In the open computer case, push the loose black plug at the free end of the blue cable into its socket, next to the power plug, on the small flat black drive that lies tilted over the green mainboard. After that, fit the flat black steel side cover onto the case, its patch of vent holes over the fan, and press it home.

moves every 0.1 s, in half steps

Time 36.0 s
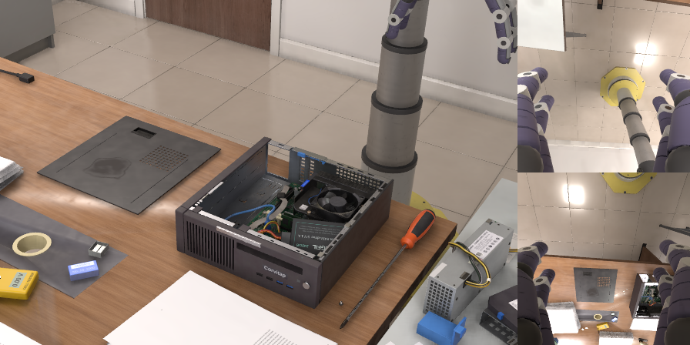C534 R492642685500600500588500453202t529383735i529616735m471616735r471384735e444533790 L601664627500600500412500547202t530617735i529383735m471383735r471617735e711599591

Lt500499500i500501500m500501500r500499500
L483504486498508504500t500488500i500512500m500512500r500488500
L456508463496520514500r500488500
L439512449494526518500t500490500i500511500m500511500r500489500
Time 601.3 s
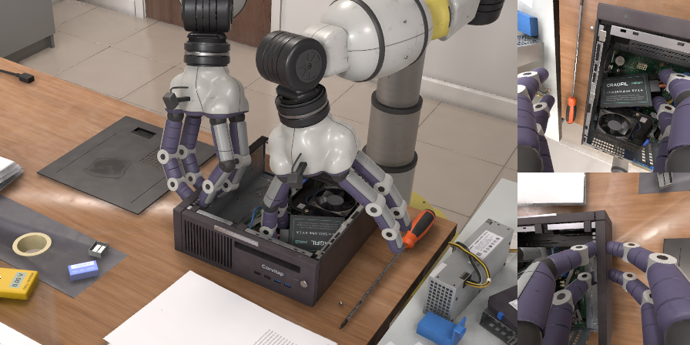C534 R477713555499593463416519551009t528481734i529516732m471519732r471493732e488639703 L536714528527596497410527535202t530615735i529385734m471384735r471615734e603629607

hold
hold
L500500500
L499500498
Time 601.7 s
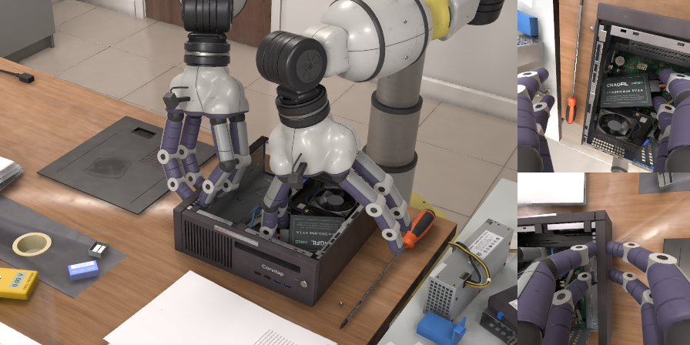C534 R477713555499593464416519551009t528481734i529516732m471519732r471493732e488639703 L536714528527596498410526535202t530615735i529385734m471384735r471615734e603629607

L497500500
hold
L499500498500502500500
hold
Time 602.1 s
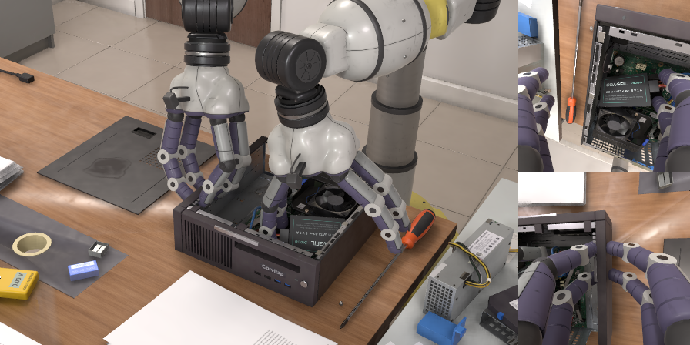C534 R477713555499593464416519551009t528481734i529516732m471519732r471493732e488639703 L536714528527596498410526536202t530615735i529385734m471384735r471615734e601629608

L500500500
hold
L501500502
hold
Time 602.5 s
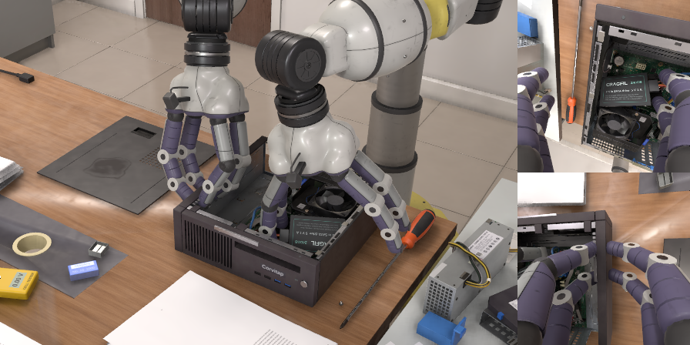C534 R477713555499593463416519551009t528481734i529516732m471519732r471493732e488639703 L536714528527596497410526536202t530615735i529385734m471384735r471615734e602629607

L500498500
hold
hold
hold
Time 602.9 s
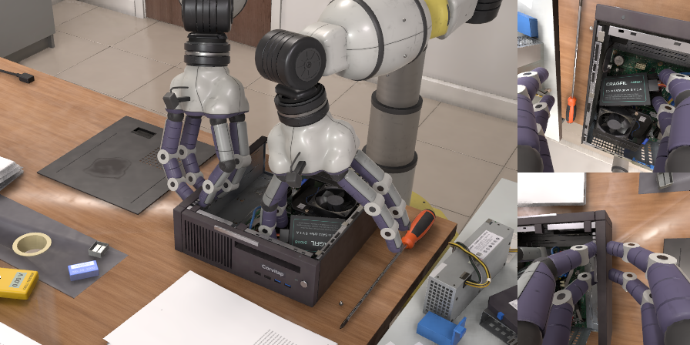C534 R477713555499593463416519551009t528481734i529516732m471519732r471493732e488639703 L536713528527596498410526536202t530615735i529385734m471384735r471615734e602628607

hold
hold
L503502500
hold
hold
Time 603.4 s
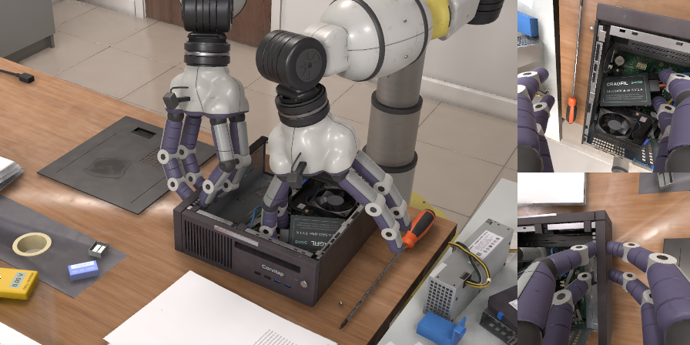C534 R477713555499593463416519551009t528481734i529516732m471519732r471493732e488639703 L536714528527596497410526536202t530615735i529385734m471384735r471615734e603629607

hold
Rt501533483i500465482r500533481 Lr500501500
L501502502
hold
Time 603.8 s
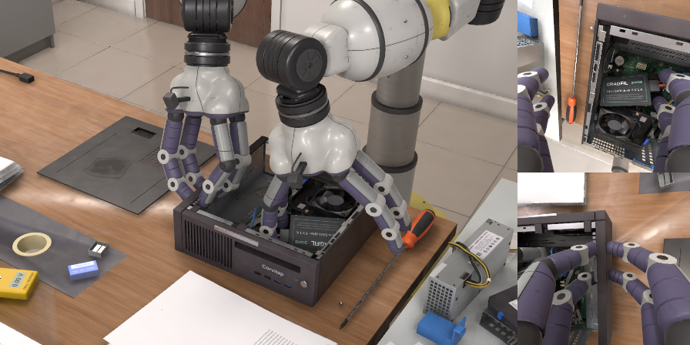C534 R477713555499593463416519551009t529481734i529516732m471519732r471493732e488639703 L536714528527596498410526536202t530615735i529385734m471384735r471616734e603629607

L503502500r500499501
hold
R499502498 Lr500498501
hold
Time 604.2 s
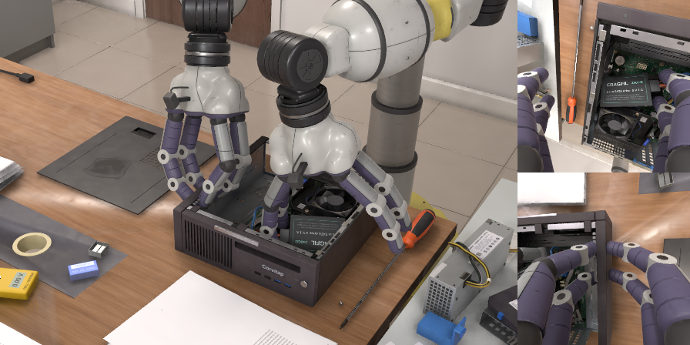C534 R477713555499593463416519551009t529481734i529516732m471519732r471493732e488639703 L537714528527596498410526536202t530615735i529385734m471384735r471616735e604629606

hold
R497502497 L503502500
R496502498
Lr500498500
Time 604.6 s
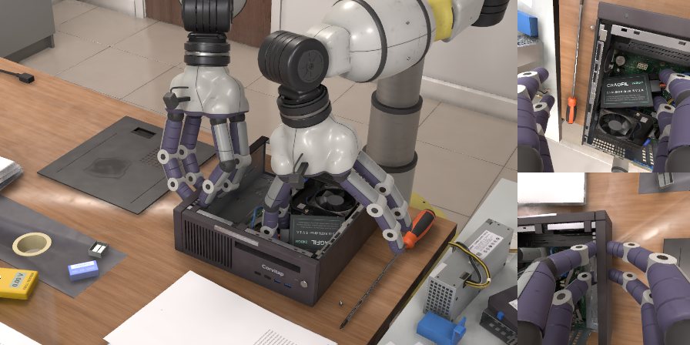C534 R477713555499593463416519551009t529481734i529516732m471519732r471493732e488639703 L537714528527596498410526535202t530616735i529385734m471384735r471616735e604629606

hold
L503502500500500497500t499499500
Lr500499500
R496502498
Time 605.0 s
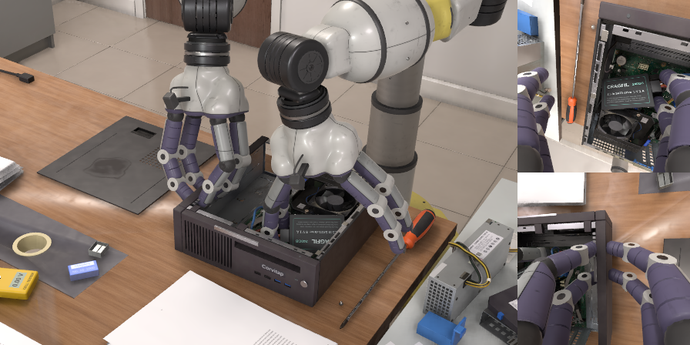C534 R477713555499593463416519551009t529481734i529516732m471519732r471493732e488639703 L537714528527596498410526535202t529616734i529385734m471384735r471615735e603629606

hold
hold
R496502498
Lt500498501
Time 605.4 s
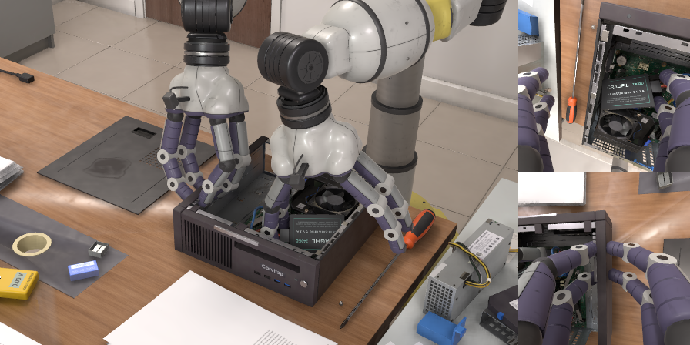C534 R477713555499593463416519551009t529481734i529516732m471519732r471493732e488639703 L537714528528596498410527535202t529616734i529385734m471384735r471615734e603629606

hold
hold
hold
Lt501498501
L500502500
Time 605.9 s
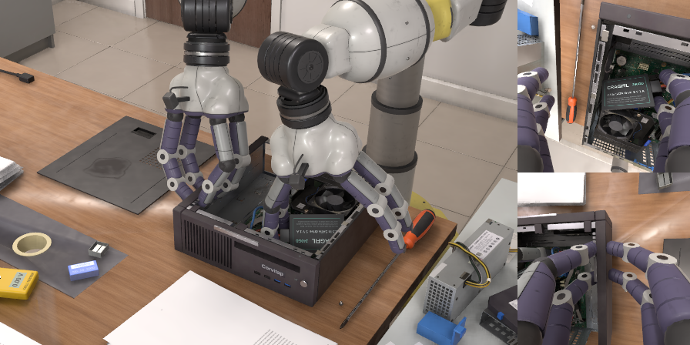C534 R477713555499593463416519551009t529481734i529516732m471519732r471493732e488639703 L537714528528596498410527535202t529616735i529385734m471384735r471615734e604629606

hold
L500500500
R499502498 L500500500500502500500
L500500500
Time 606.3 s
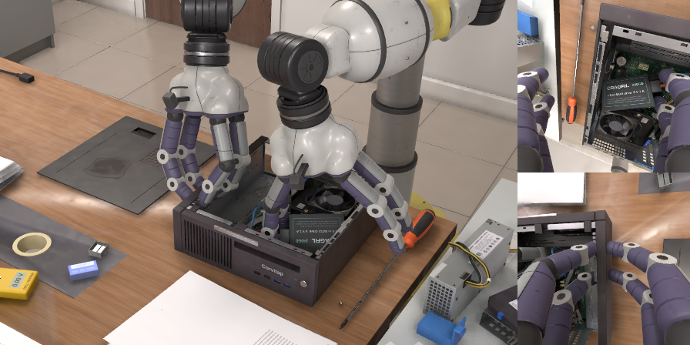C534 R477713555499593463416519551009t529481734i529516732m471519732r471493732e488639703 L537714528527596498410526535202t530615735i529385734m471384735r471615734e603629606

L500500500
R499500498 Lt499499500r500499501
hold
R500500497 L500500500t499500500
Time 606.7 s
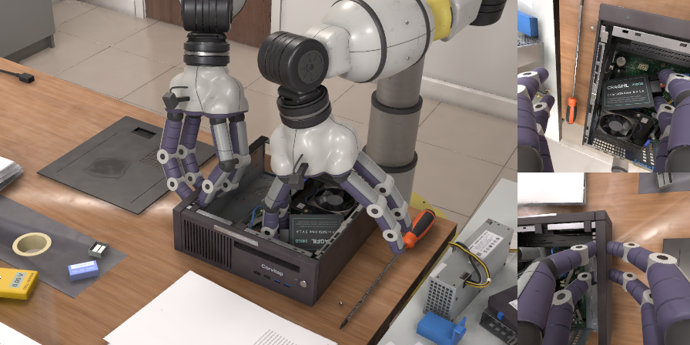C534 R477713555499593464416519551009t529481734i529516732m471519732r471493732e488639703 L537714528527596498410526535202t529615735i529385734m471384735r471615735e603629606

L497500500
Lr500499500
hold
Lr500501500
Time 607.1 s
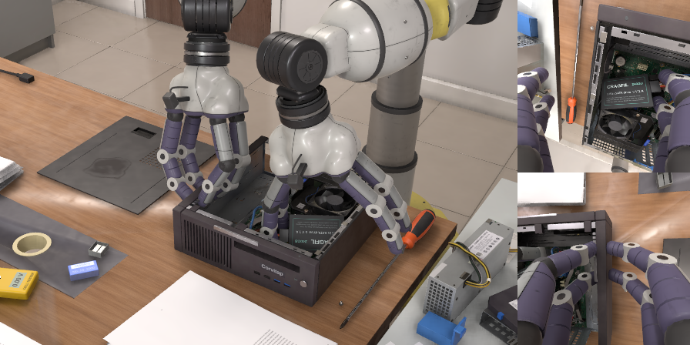C534 R477713555499593464416519551009t529481734i529516732m471519732r471493732e488639703 L536714528527596498410526535202t529615735i529385734m471384735r471614735e602629607

L499500498t501500499
hold
L499498498t501501500
Lt500501500
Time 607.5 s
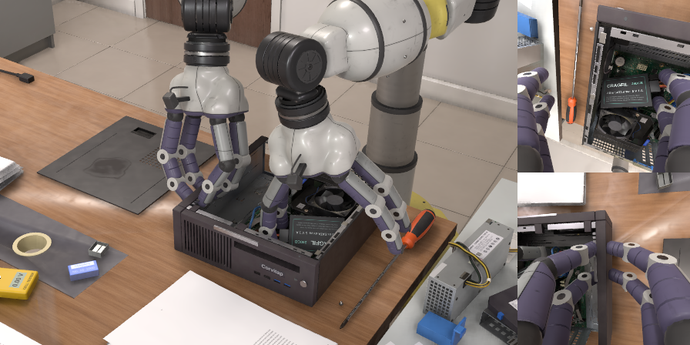C534 R477713555499593464416519551009t529481734i529516732m471519732r471493732e488639703 L536714527527596498410526536202t530615734i529385734m471384735r471616735e601628608

hold
hold
hold
hold
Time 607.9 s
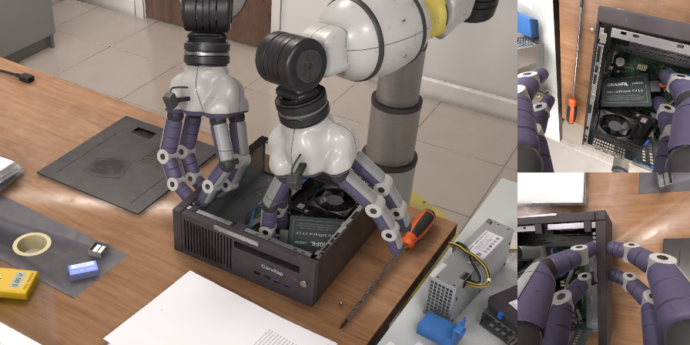C534 R477713555499593463416519551009t529481734i529516732m471519732r471493732e488639703 L536714527527596498410526536202t530615734i529385734m471384735r471616735e601628608

R500500497
R499500496
hold
hold
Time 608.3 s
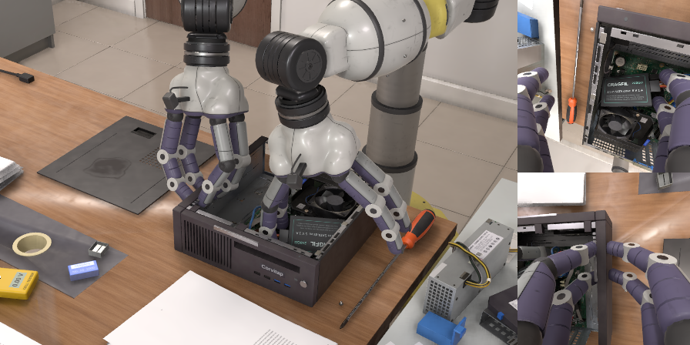C534 R477713555499593464416519551009t529481734i529516732m471519732r471493732e488638703 L536714527527596498410526536202t530615734i529385734m471384735r471616735e601628608

Rt500525488i501472487m501473488r501526487
Rt500509497i500490497m500490497r500509497
Rt500499500i500501500m500501500r500499500
R500502497t500497500i500503500m500502500r500497500
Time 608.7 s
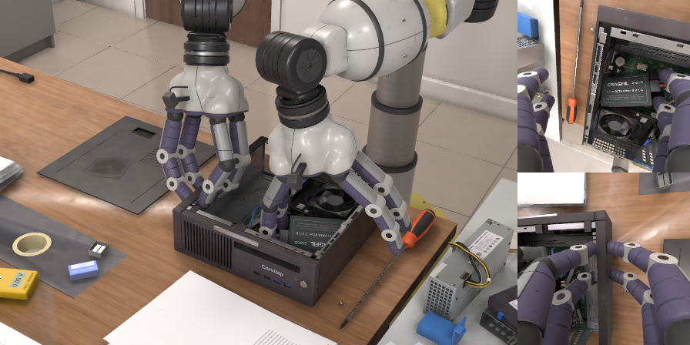C534 R477713554499593463417520551014t528478735i529518732m471522733r471491733e488639703 L536714527527596498410526536202t530615734i529385734m471384735r471616735e601628608

Rt500496499i500504499m500504499r500496499
Rt501484499i500519501m500518501r500473501
Rt501473499i500533501m500534501r500462501
Rt501480500i500524502m500525502r500469502
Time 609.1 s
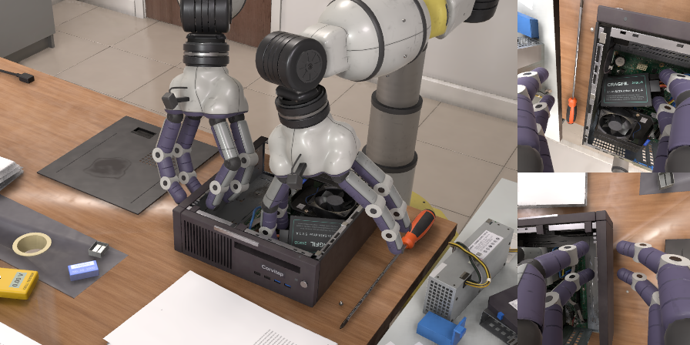C534 R477713554500593462417521551061t529456734i529542733m471546734r471461734e487639703 L536714527527596498410526536202t530615734i529385734m471384735r471616735e601628608

Rm500509501
Rm500498501 Lt499500501
hold
Rm500498500
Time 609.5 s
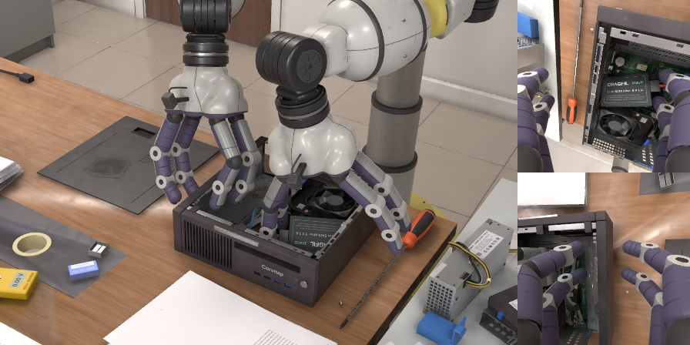C534 R477713554500593462417521551070t530452734i529548734m471549735r471453735e487640703 L536714527527596498410526536202t529615735i529385734m471384735r471616735e601628608

hold
hold
Lt500500499
hold
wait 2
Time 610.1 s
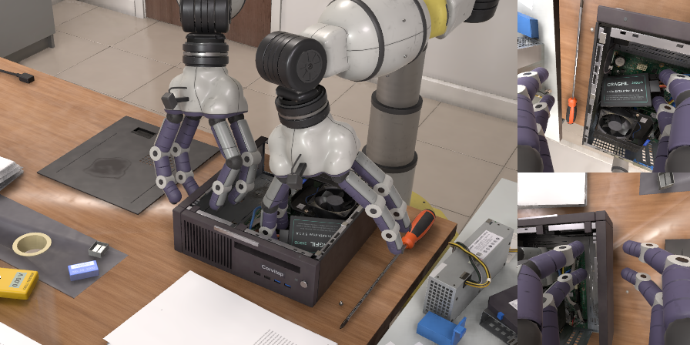C534 R477713554500593462417521551070t530452734i529548734m471548735r471453735e487640703 L536714527527596498410526536202t529615734i529385734m471384735r471616735e601628608

R498496501
R499474508
R500452516
R502438522500498500500e456490519
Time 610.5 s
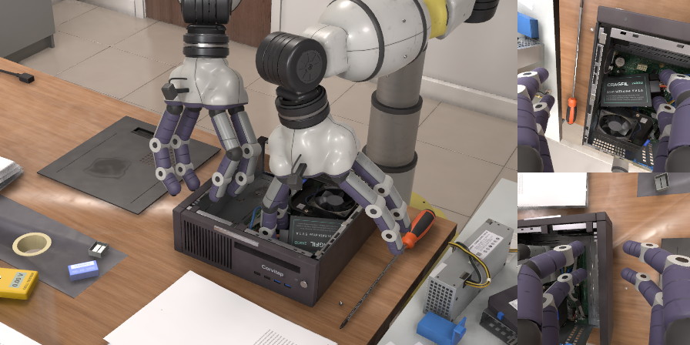C534 R477708556499592462417521551070t530452734i529548734m471548735r471453735e482640705 L536714527527596498410526536202t529616734i529385734m471384735r471616735e601628608

R508436525501496502500t500505500i500495500m500494500r500505500 Lt501499500
R511440525501492504500t500510500i500490500m500490500
R512448524501488504500t500504500i500496500m500495500r500505500
R512460524501482507500t500504500i500496500m500495500r500505500 Lt500500501
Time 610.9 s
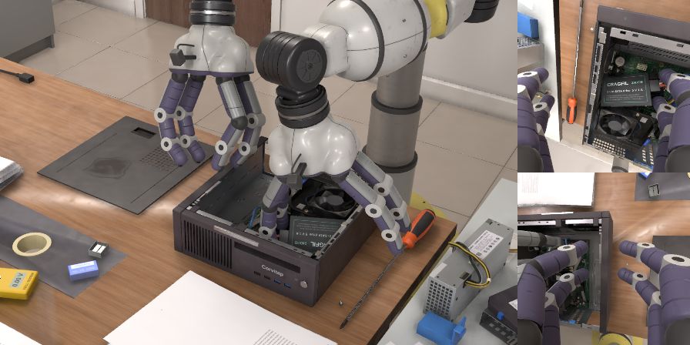C534 R479695561498592461414518547055t530460734i529541734m471541735r471457734e473639710 L536714527527596498410526536202t530615734i529385734m471384735r471616735e601628608

R514468523501478510500t500503500i500497500r500505500
R515480521500474513500t500507499i500490498m500489498r500509498
R518490519500470516500t500501500i500498500m500499500r500502500
R517496517500470518500i500501501e477498514 Lt499500500
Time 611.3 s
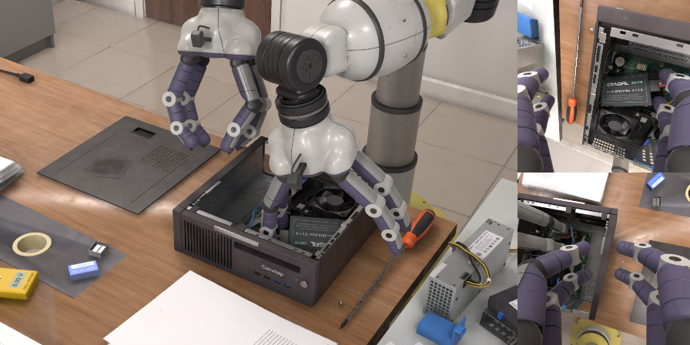C534 R482690566495591459405508529045t530464734i529535733m471534734r471465733e467640714 L536714527527596498410526536202t530615735i529385734m471384735r471616735e601628608

R517498517498470517500t500498501
R517496520500468516500
R517498520500466516500 Lt500500499
R517498517500468518500
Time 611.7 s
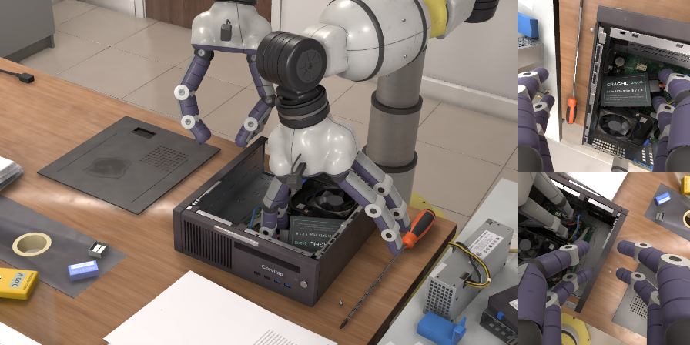C534 R486689570492589455400494505050t530462735i529538735m471537735r471463734e461641718 L536714527527596498410526536202t529615735i529385734m471384735r471616735e601628608

R515498518500468518500
R517498517498468517500
R514498517498470517500
R515498518500468516500e477494516
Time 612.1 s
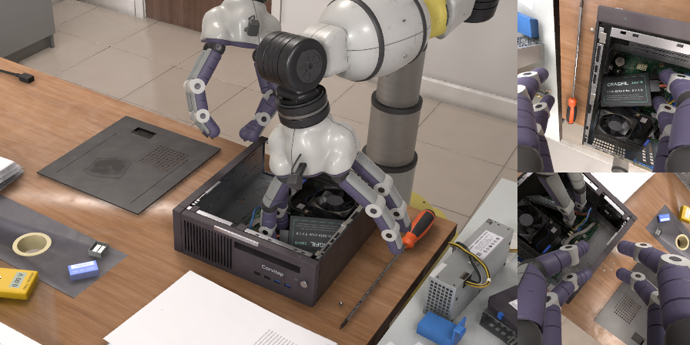C534 R489689573490587451404479482050t530462735i529538735m471538735r471463734e457642721 L536714527527596498410526536202t530615734i529385734m471384735r471616735e601628608

R517498520500468518500e476490518
R514496520498468517500 Lt500500501
R515498518500468516500
R513498518498468517500
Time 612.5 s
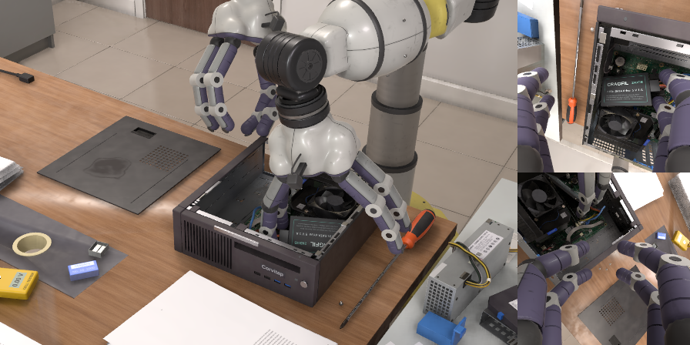C534 R492688577490585448415465460050t530462735i529538735m471538735r471463734e451641726 L536714527527596498410526536202t530616735i529385734m471384735r471616735e601628608

R517498517498470517500
R515498518498470517500
R514498517500470516500
R509500511501482510500
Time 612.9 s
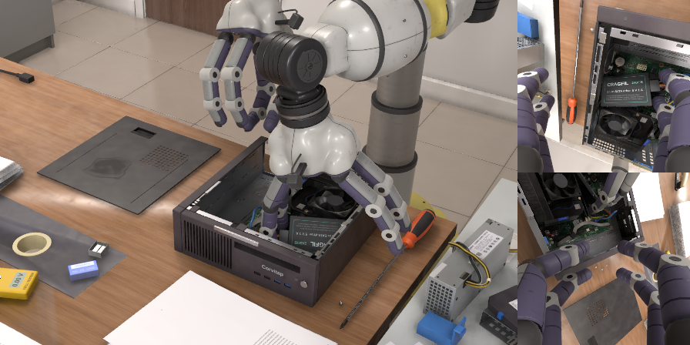C534 R496688581491582444433453443050t530462735i529538735m471538735r471463734e447641729 L536714527527596498410526536202t530615735i529385734m471384735r471616735e601628608

hold
hold
hold
hold
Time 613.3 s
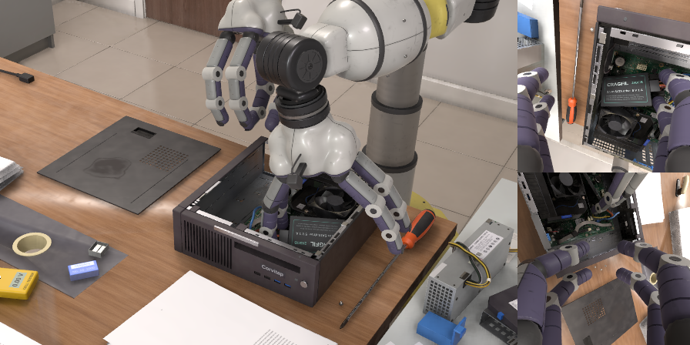C534 R496688582491582444435452441050t530462735i529538735m471538735r471463734e447640730 L536714527527596498410526536202t530615735i529385734m471384735r471616735e601628608

Lt499500499
R498500501
R500500503
hold
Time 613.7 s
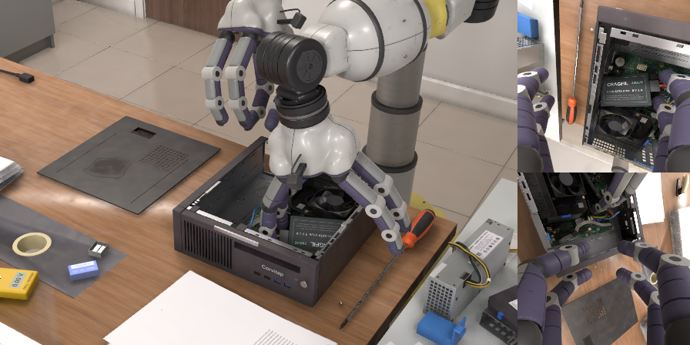C534 R496688582491582444435452441050t530462735i529538735m471538735r471463734e446640730 L536714527527596498410526536202t529616734i529385734m471384735r471616735e601628608

hold
Lt500500501
Lt501500501
R504498505498492504500e493488504
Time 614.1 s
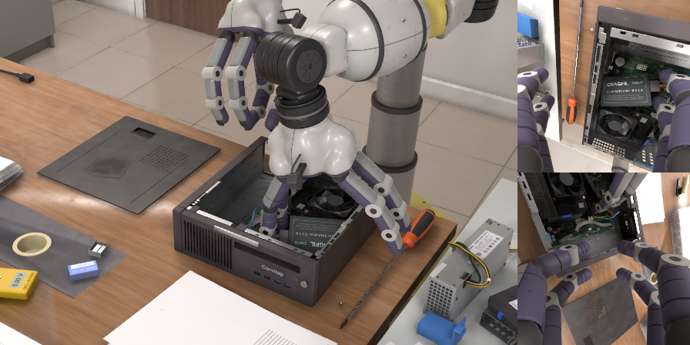C534 R496688582491582444435452441050t530462735i529538735m471538735r471463734e446640730 L536714527527596498410526536202t529616735i529385734m471384735r471616735e601628608

R509498511497480513500
R514498514497470518500
R519500513498468520500
R519500507500470521500
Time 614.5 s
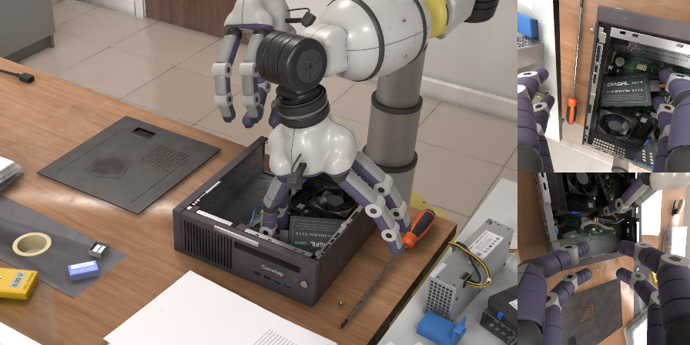C534 R499687584492580440453444432050t530462735i529538735m471538735r471463734e443638733 L536714527527596498410526536202t530615735i529385734m471384735r471616735e601628608

R521500503498470523500
R521500500497472521500
R524502498496472524500 Lt500499499
R525504495496474524500
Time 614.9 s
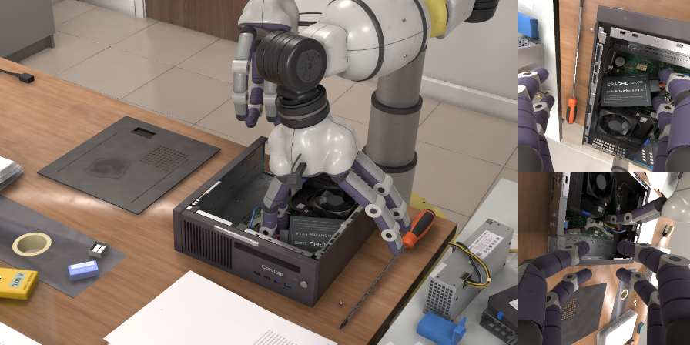C534 R504687584491577436480436426050t530462735i529538735m471538735r471463734e443636733 L536714527527596498410526536202t530615735i529385734m471384735r471616735e601628608

R525502492496472524500
R523502494496472524500e500482497 Lt499500500
R523502494496474524500e500478497
R525502492495474522500e502484496
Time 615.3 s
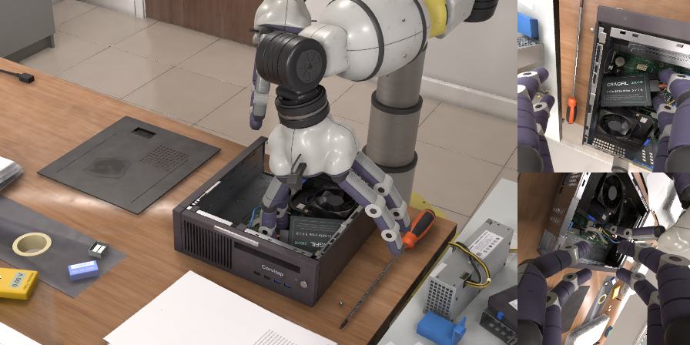C534 R509688583491573432509433427050t530462735i529538735m471538735r471463734e443632731 L536714527527596498410526536202t529615734i529385734m471384735r471616735e600628608

R525504492496472524500e502486496 Lt500500501
R523502494496472524500e502486496
R525500492495474522500e502484496
R523502494496474524500
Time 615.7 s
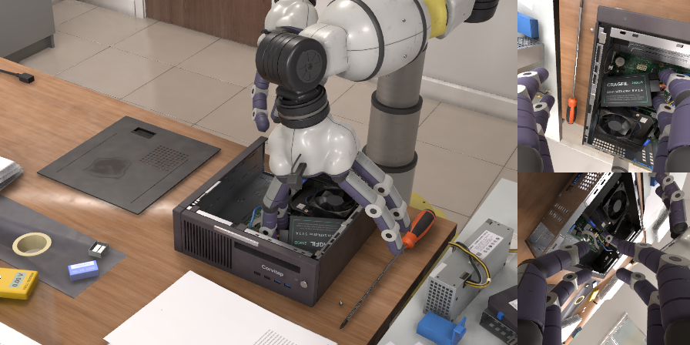C534 R515688581492569428536435434050t530462735i529538735m471538735r471463734e444628730 L536714527527596498410526536202t529615735i529385734m471384735r471616735e601628608

R523502494496474524500
R523502494496472524500
R525504495496472524500
R523502494496472524500
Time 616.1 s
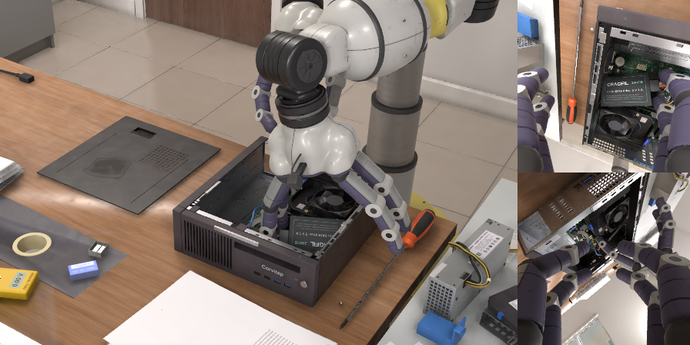C534 R520689579494565424561442446050t530462735i529538735m471538735r471463734e445625729 L536714527527596498410526536202t529615735i529385734m471384735r471616735e601628608

R525502492496472524500
R525502492495474522500e501476494
R523504494495474522500
R523502494496472524500
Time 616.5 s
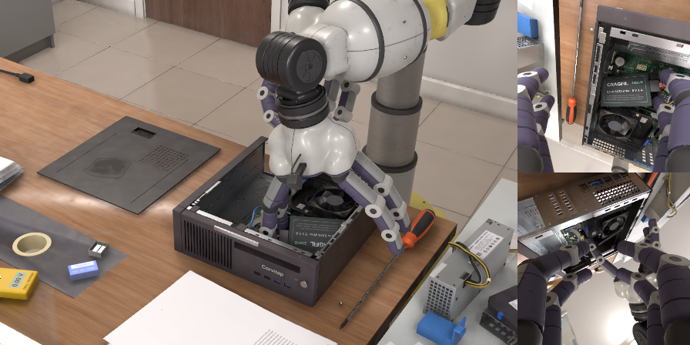C534 R526689577499562421580454462050t530462735i529538735m471538735r471463734e446620728 L536714527527596498410526536202t529615735i529385734m471384735r471616735e601630608

R522498492496472524500 L500498500
R523502494496474524500
R523504494496474524500
R522502492496472524500e509470492
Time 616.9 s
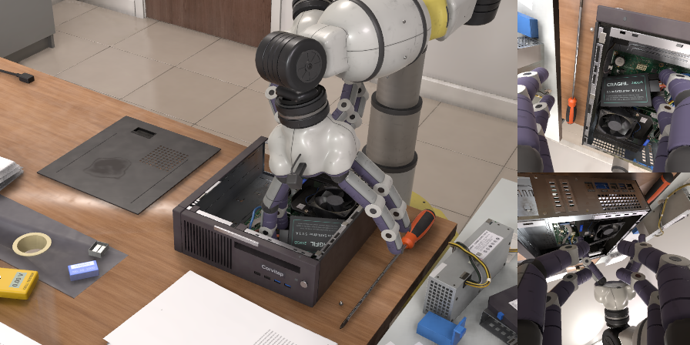C534 R531690575503559419594470482050t530462735i529538735m471538735r471463734e448615726 L536714527527596498410526536202t529615735i529385734m471384735r471616735e601630608

R522500492496472524500e512466490
R524502491496474524500e514464491
R525508489496476524500
R524506482495480519500
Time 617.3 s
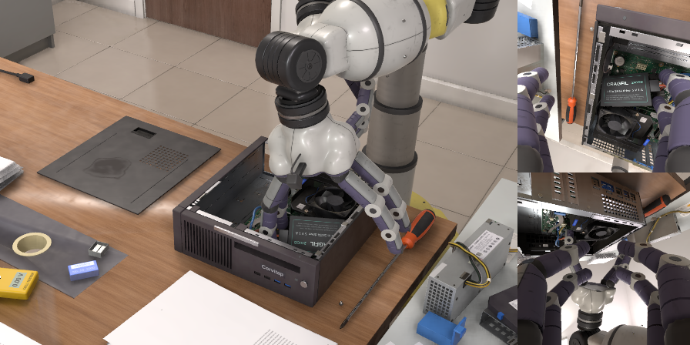C534 R536690573509558419599488502050t530462735i529538735m471538735r471463734e451609724 L536714528527596498410526536202t529615735i529385734m471384735r471616735e601629608

R526502478496486517500
R529504473497494515500
R532510463495500512500 Lt500500499
R532514455495506509500 L502502499
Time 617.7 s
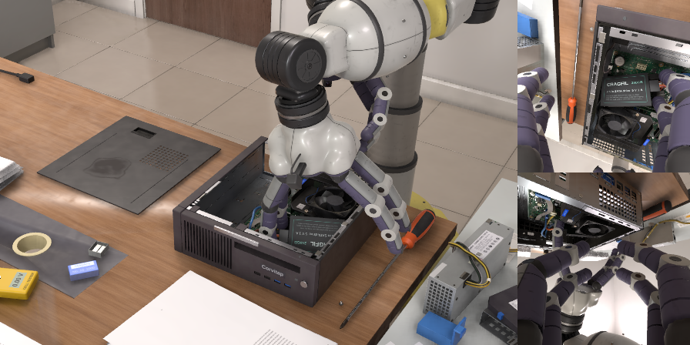C534 R543691567508556417600500509050t530462735i529538735m471538735r471463734e459608718 L536714527527596498410526536202t529616735i529385734m471384735r471616735e601629608

R531514450494512505500e561528454
R533514446493514504500e567532455 Lt500499500e503500500
R529516447493514504500
R521524451494514502500 Lt500500501
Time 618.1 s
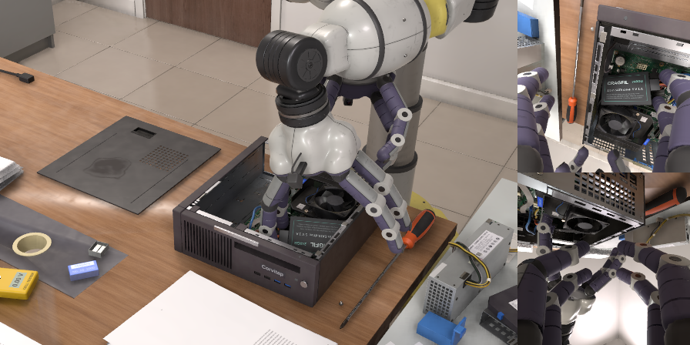C534 R549695555499553415600504501050t530462735i529538735m471538735r471463734e473614708 L536714528527596498410526536202t529615734i529385734m471384735r471616735e601629608

R513514450493512501500
R508516457496508501500
R501518460496506501500
R493518464
